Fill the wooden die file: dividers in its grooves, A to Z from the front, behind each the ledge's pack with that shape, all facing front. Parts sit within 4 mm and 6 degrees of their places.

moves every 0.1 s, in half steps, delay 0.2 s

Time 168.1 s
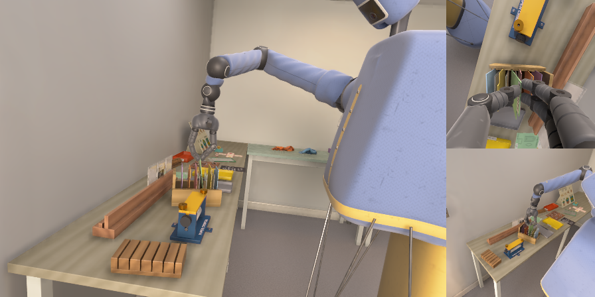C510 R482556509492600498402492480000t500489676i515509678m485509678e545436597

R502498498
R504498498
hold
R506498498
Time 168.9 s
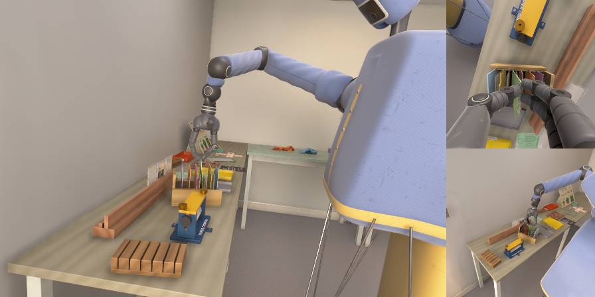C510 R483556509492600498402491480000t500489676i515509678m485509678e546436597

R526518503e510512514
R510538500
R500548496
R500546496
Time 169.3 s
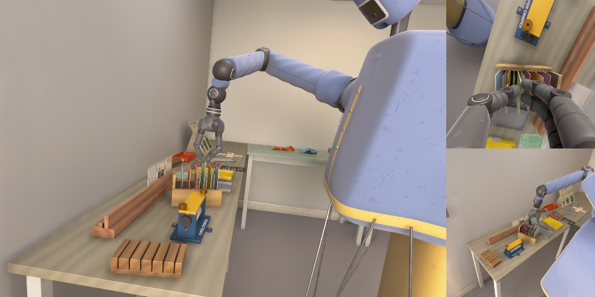C510 R488560511491600498402491480000t500489676i515509678m485509678e547438599

R502532498
R504516498
hold
hold
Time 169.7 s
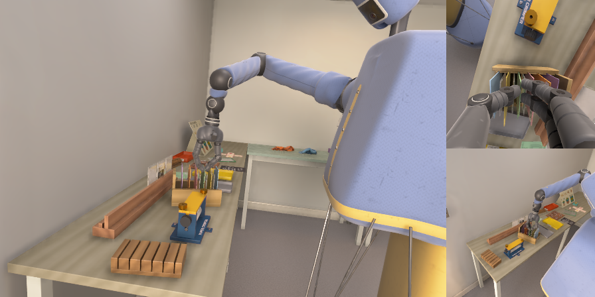C510 R488568511492600498402491480000t500489676i515509678m485509678e545444600

R500498498
hold
Rt500495500i500504500m500504500
Rt500495499
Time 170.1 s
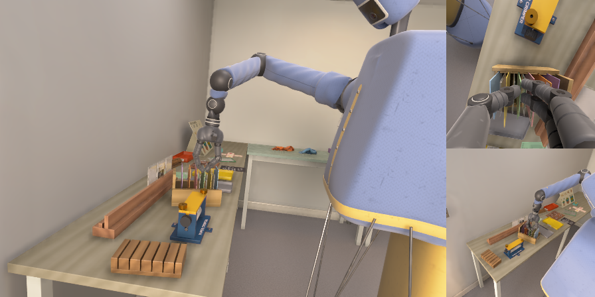C510 R488568511492600498402491480000t500489676i515509678m485509678e545444600

hold
Rt500496500i500504500m500504500
Rt500499501i500502500m500502500
hold
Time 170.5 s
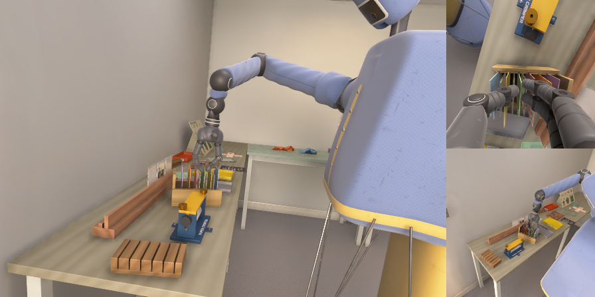C510 R488568511492600498402491480006t500484675i515513678m485513678e545444600

hold
Rt500501501
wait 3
R502478496t500500499
R502460496e512476498
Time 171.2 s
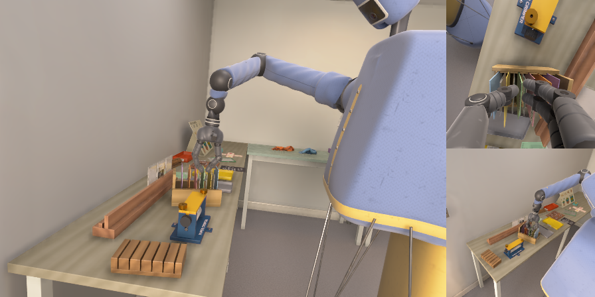C510 R488568511492600498402491480006t500485677i515514678m485514678e545444600

R502446496e518468500
R502444496t500499500e518472502
R502462498
hold
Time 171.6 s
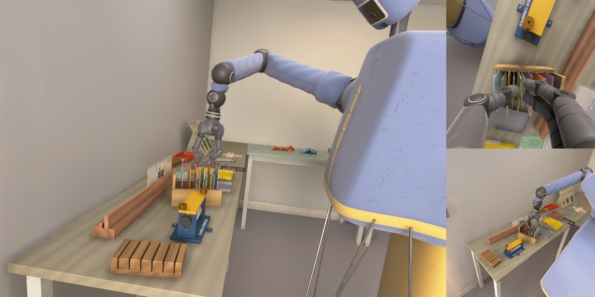C510 R488558510491600498402491480007t500485676i515514678m485514678e548437599

hold
hold
hold
hold
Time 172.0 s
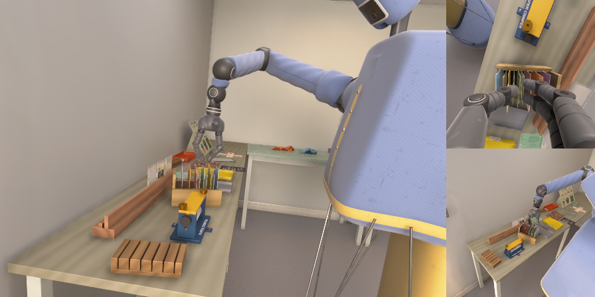C510 R488557511492600498402491480007t500484676i515514678m485514678e548436599

R496496498500486500500t500495500i500505500m500505500
R488496498500468500500t500487500i500514500m500514500
R480498498502450498500t500479500i500521500m500521500
R474498497502438498500t500475500i500526500m500526500e492498492
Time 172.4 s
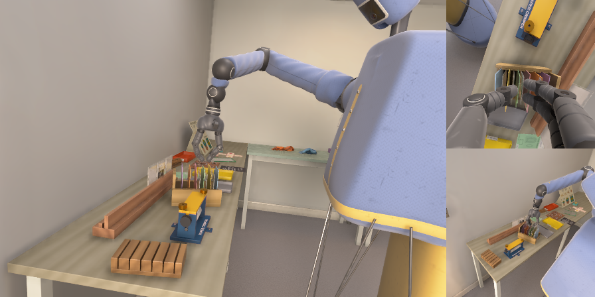C510 R486556511492600497407492465023t500476676i515522678m485521678e548437600

R472498497502432500500t500473500i500528500m500528500e494494492
R472496497500430500500t500475500i500526500m500526500e494494492
R474496499500428498500e490496488
R472496499502428500500i500509500e486494484
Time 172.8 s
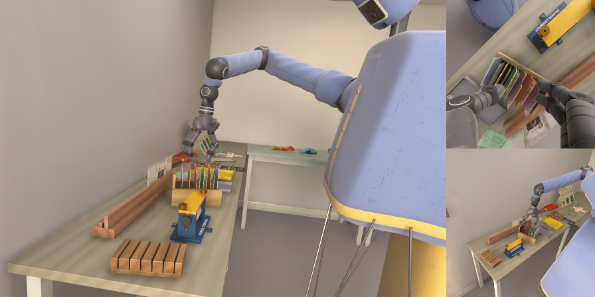C510 R480556510495600495431493428079t500448677i515550678m485549678e546435597

R470496497502428500500e484492482
R472496497502430500500e482490480
R474498497502428500500e482490478
R472496497502428500500e479488474
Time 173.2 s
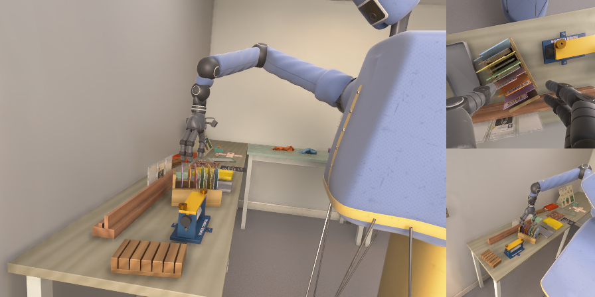C510 R473556511499600494484494401096t500440677i515558678m485558678e542433593

R472498497502430502500e479488472
R472496497502430502500e479484470
R472496497502428502500e479484468
R474496497502428500500e479484468
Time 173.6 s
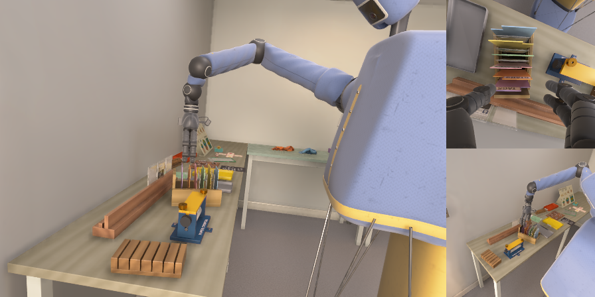C510 R467556510502600495536495407096t500440677i515558678m485558678e538429586

R474496497502428500500e479484468
R472496499502428502500e481484468
R472496497502430502500e481484466
R472498497502430502500e483484466
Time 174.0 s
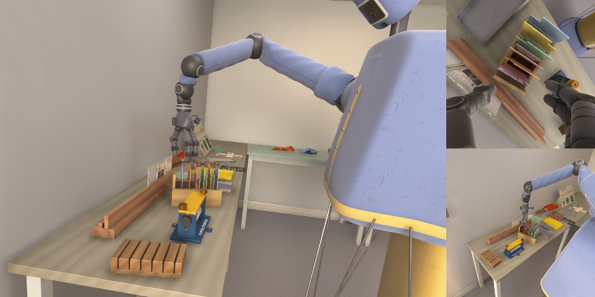C510 R462556510504600497575495434096t500440677i515558678m485558678e534424579

R472496497500428502500e482500478
R474496497500430502500e482516490
R474498499500430502500
R474500499500430502500
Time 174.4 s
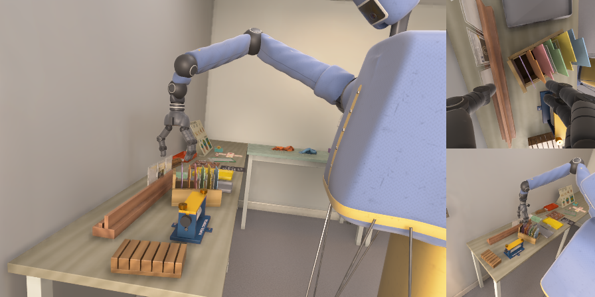C510 R455556510504600499599496487096t500440677i515558678m485558678e530423574

R472496497500428504500e484512488
R472496495500428504500e484516492
R474498499500430502500
R472498499500430502500e484508484
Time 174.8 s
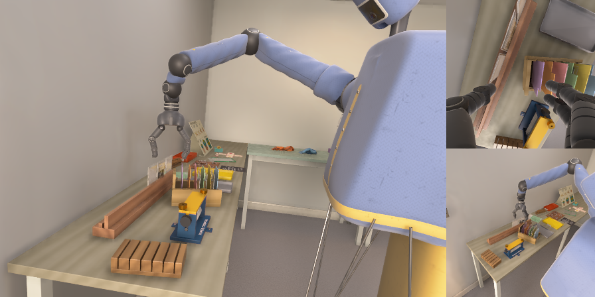C510 R449556510502600500594498533096t500440677i515558678m485558678e528424571

R470500497500428502500e482520490
R468504497500428502500
R464510499500430502500e480522486
R462514497500434502500e476532488
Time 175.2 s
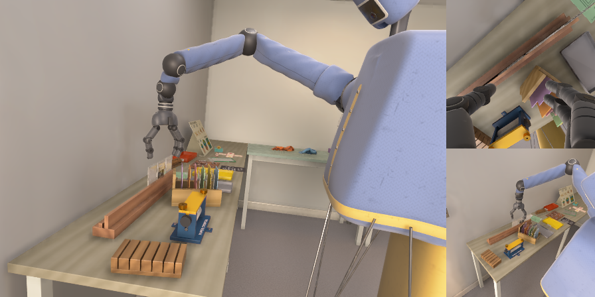C510 R442557510501600501564499577096t500440677i515558678m485558678e524425567

R464520497498448502500e476530486
R468522499500466502500e478522482
R482516498500482500500e484518488
R494504496e490510492
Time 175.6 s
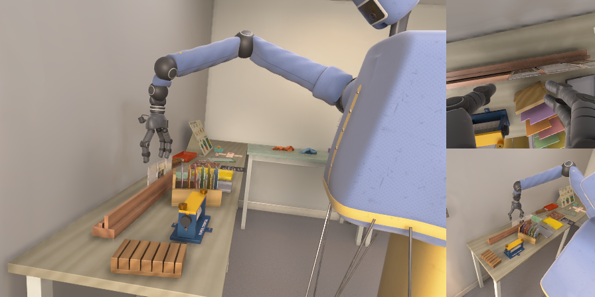C510 R434561511500600500530500595096t500440677i515558678m485558678e520429564

R500498496500498502500
hold
R502496498
R500496498
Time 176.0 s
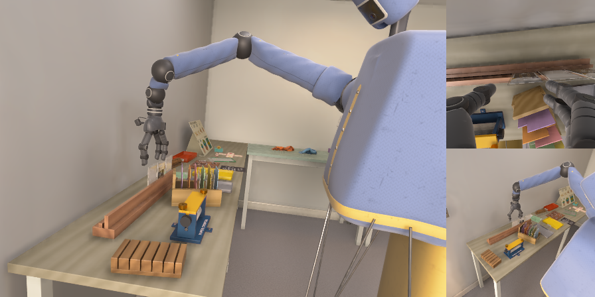C510 R433563510500600500527500596096t500440677i515558678m485558678e519430563

R500498498
R504506496
R506514496
R504516496
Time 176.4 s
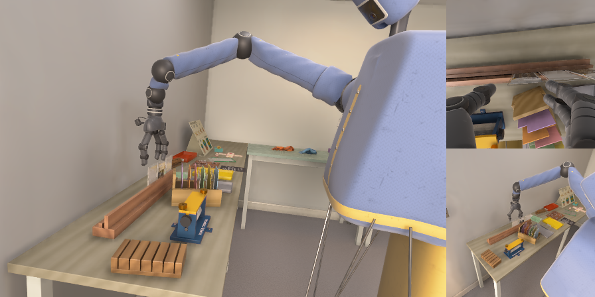C510 R433563510500600500527500596096t500440677i515558678m485558678e519430563

R502512496
R502506490
R502502484
R500500480
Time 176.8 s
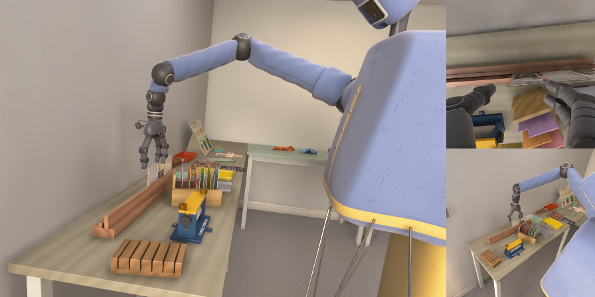C510 R433566509500600500527500596097t500440677i515559678m485558678e518432563

R500500480
R500500480
R500500484
R502496494i500498501
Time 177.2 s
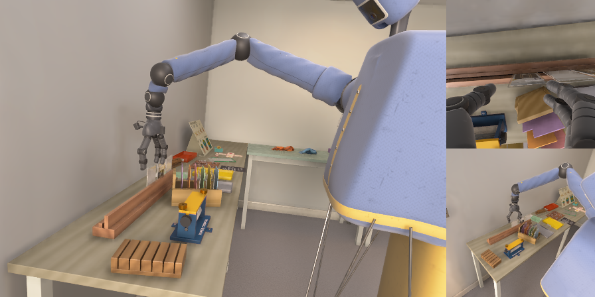C510 R433566506500600501527499596097t500440677i515560678m485558678e517432561

R502492506i500497501
hold
R502494502i500499500
Ri500501500
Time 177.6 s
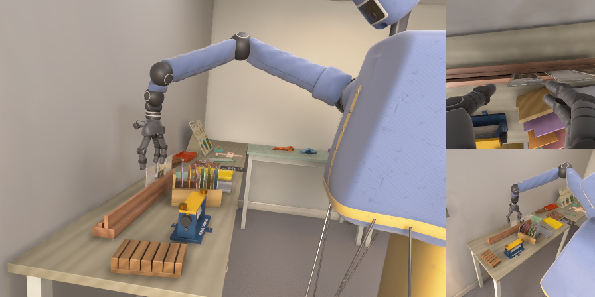C510 R433566507500600500527500596096t500440677i515558678m485558678e517432561

R502496498
hold
hold
hold
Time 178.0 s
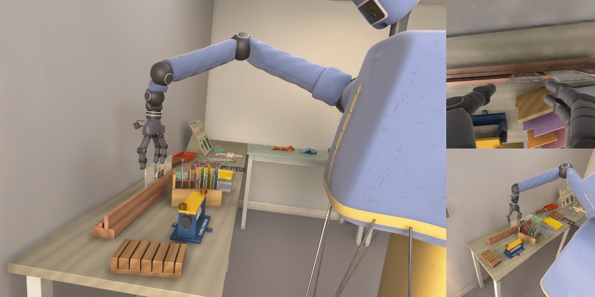C510 R433565507500600500527500596096t500440677i515559678m485558678e517432561

R500496500
R498494502
R498500502
R500508498
R502508492
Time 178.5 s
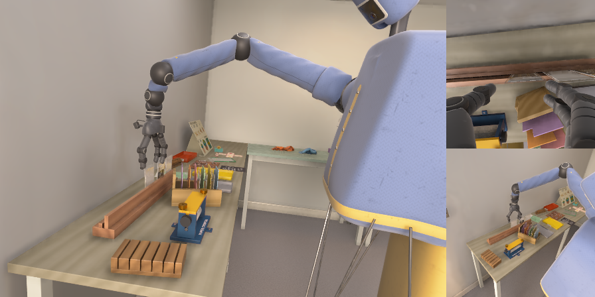C510 R432565507500600500527500596096t500440677i515559678m485558678e517432561

R500502488
R500498486
R502498488i500498500
R502494496
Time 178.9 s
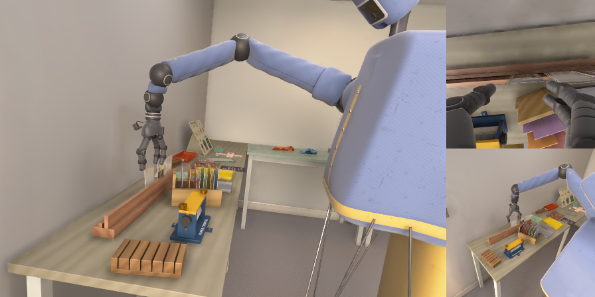C510 R432567506500600500527500596098t500440677i515561678m485558678e516433560

R502490506i500496500
R502490508i500496500
Ri500498500
Ri500501500
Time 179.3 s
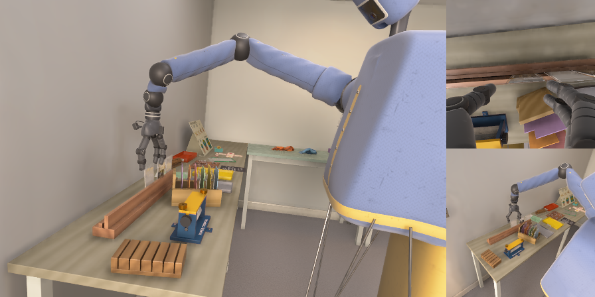C510 R432566507500600500527500596096t500440677i515559678m485558678e517432561

Ri500501500
hold
hold
hold
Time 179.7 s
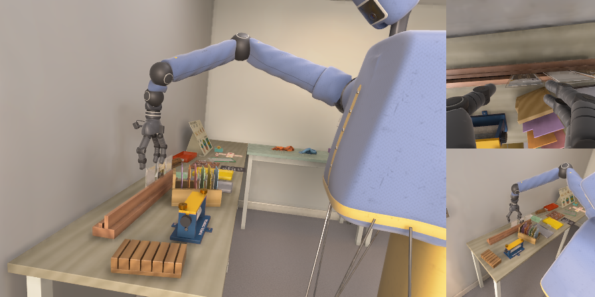C510 R432566507500600500527500596096t500440677i515559678m485558678e517432561

R506494500
R508494500
R506502500
R504510496
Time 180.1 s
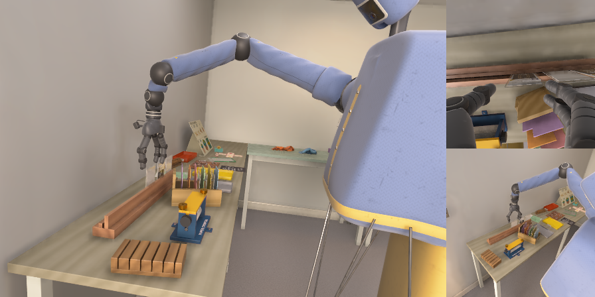C510 R433565507500600500527500596096t500440677i515559678m485558678e518432562

R502508488
R500502484
R500494492
R502488506
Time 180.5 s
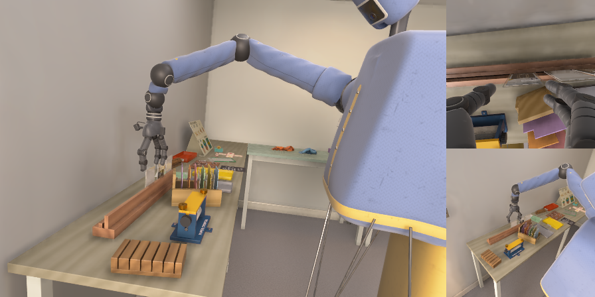C510 R433567506500600500527500596096t500440677i515559678m485558678e517433561

R502488508
R502492504
hold
hold
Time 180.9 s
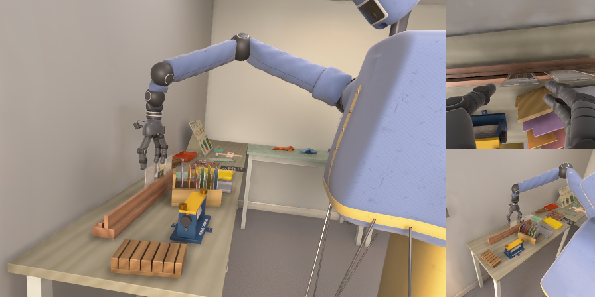C510 R433566507500600500527500596096t500440677i515559678m485558678e517432562

hold
R502508498
R502518498
R502524498
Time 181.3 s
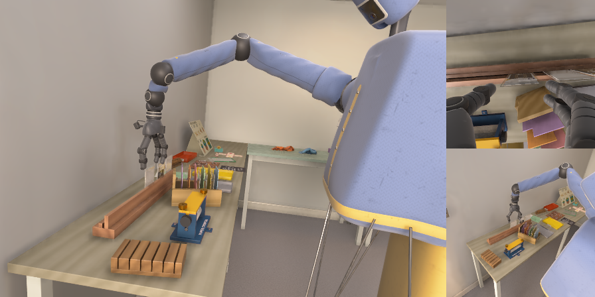C510 R433567507500600500527500596096t500440677i515559678m485558678e517433562

R500518496
R500512496
hold
hold
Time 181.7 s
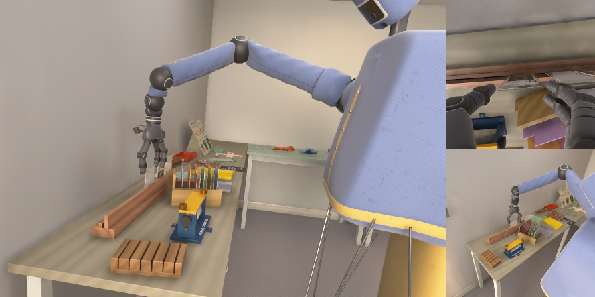C510 R433571507500600500527500596096t500440677i515559678m485558678e516436562

hold
Rt500507500i500496500m500506500
R502498498
Rt500507500m500506500
Rm500505499
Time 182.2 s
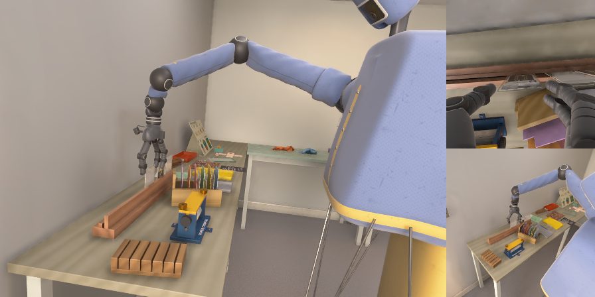C510 R433571507500600500527500596094t500443677i515557678m485561678e516436562

Rm500505500
hold
hold
Rt500502500i500499500m500503500
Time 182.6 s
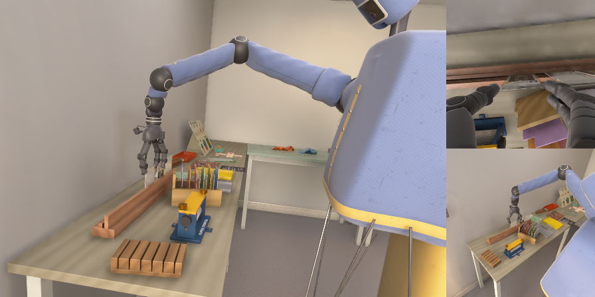C510 R433571507500600500527500596092t500447677i515555678m485568678e516436562

Rt500503500i500498500
Rt500504500i500497500m500503500
hold
Ri500496500m500502500
Rt500502499m500502500
R502494498t500501499
R502490498t500500499m500502500
R502478498
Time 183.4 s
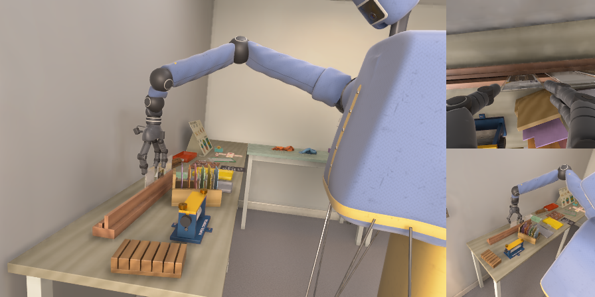C510 R433571507500600500527500596093t500449676i515555678m485573678e516436562

R502466496t500502500m500502500
R502452496500504500500t500503501e506476492
R500442498500512500500
R500436498500524500500
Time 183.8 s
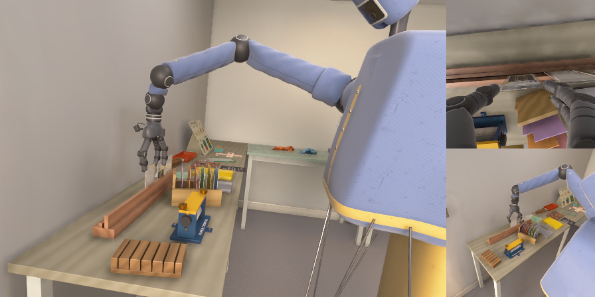C510 R433566507500600500527500596094t500448676i515554678m485574678e518432562

R502438498500536498500
R502444498500550498500
R502448496500562500500
R502454498502570500500
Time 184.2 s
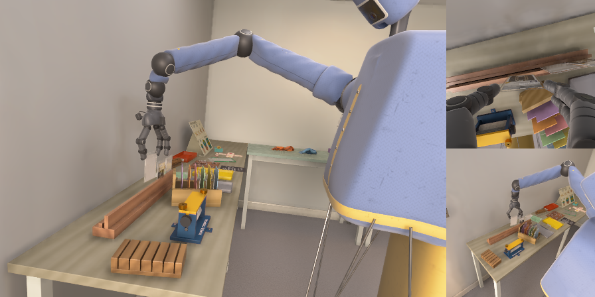C510 R433553507500600500547500588094t500448677i515554678m485575678e521427563

R504456498502574500500
R506460498500574500500e502504506
R508462498500574498500e504496502
R512462500500576498500e508480496
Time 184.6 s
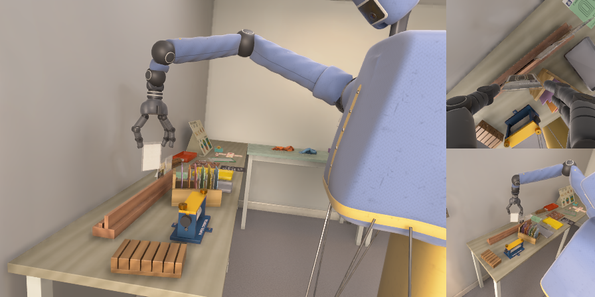C510 R433544507500600500585500553094t500448677i515554678m485575678e522427566

R512466500500574500500e510482500
R516468500500574500500e512486506
R520474502500574500500e512482504
R522476504502576500500e512488508
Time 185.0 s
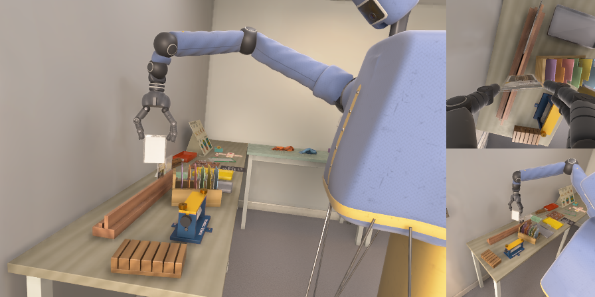C510 R435537507500600500600500499094t500448677i515554678m485575678e525423566

R526480505502576500500e516488510
R530486507500574498500e518488514
R534486507500574498500e518498524
R538492507500574500500e519500526
